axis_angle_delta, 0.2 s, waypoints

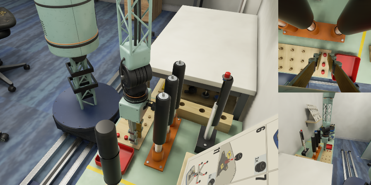R 51 -681 48, 0 1 -100, -78 -62 0, 29. Base. Camera -213 -1197 799, 36 67 -65, 88 -48 0

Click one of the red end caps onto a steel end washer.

position: -0.1 -0.1 -1.0; rotation: -0.99 -0.05 0.10 0.2
base: 0.0 0.0 0.0
